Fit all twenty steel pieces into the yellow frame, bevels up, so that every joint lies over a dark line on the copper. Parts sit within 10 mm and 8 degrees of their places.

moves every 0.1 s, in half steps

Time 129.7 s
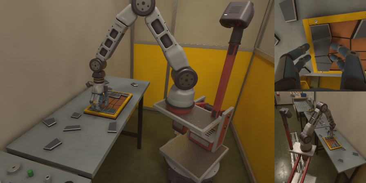C525 R448622458498600490535510593054t519465646i518535647m482535647r482465647e507487463

R474472455502474499500t500501500i500499500m500499500r500501500
R460480428503460501500m500501500
R449490406504448499500
R445496397504440499500i500502500
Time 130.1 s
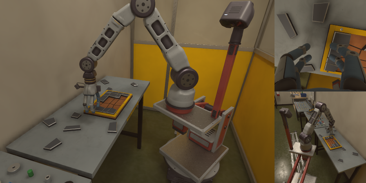C525 R439618443501600493505507600052t519466646i518534647m482534646r482466647e505488456

R443502393503438501500
R443500393503438501500
R441500395504440502500
R441500395502440503500
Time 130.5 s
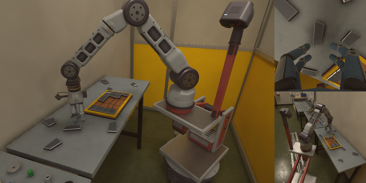C525 R427619421503600497462504593053t519466646i518534647m482534646r482465647e497496444

R443500393502440503500
R443502393502438503500
R445512397502440503500
R449522406501444504500
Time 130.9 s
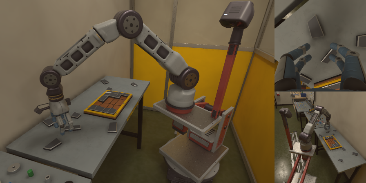C525 R416620400502600500427502568053t519466646i518534647m482534646r482465647e491507432

R458526422501454504500
R468522440499466503500
R479520463501480502500
R489518481499490503500
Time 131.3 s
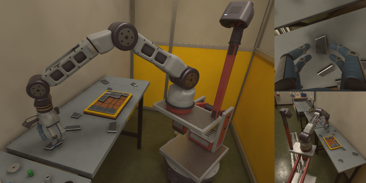C525 R410625389500600501414500551053t519466646i518534647m482534646r482465647e486518424

R497514495
R500514500
R500510500500500500500
R500504500
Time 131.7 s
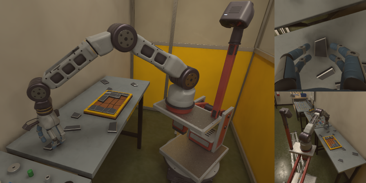C525 R409627389500600500413500550053t519466646i518534647m482534646r482465647e485520423

hold
hold
R498514501499500498500
R497526502
R497532502
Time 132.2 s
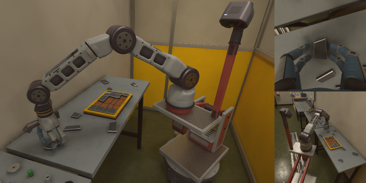C525 R409630389501600500413501550053t519466646i518534647m482534646r482465647e484521423

R500522500
R500514500
Rt500502500i500498500m500499500r500502500
Rt500505500i500495500m500495500r500505500
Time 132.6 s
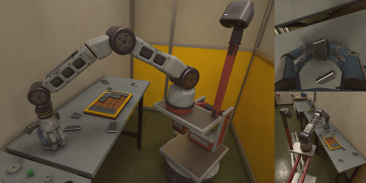C525 R409631389500600500413500550052t519466647i518534646m482534646r482465646e483522423

Rt500508500i500491500m500492500r500509500
Rt500510500i500488500m500488500r500512500
Rt500507500i500488500m500489500r500511500
Rt500502500i500495500m500501500r500499500
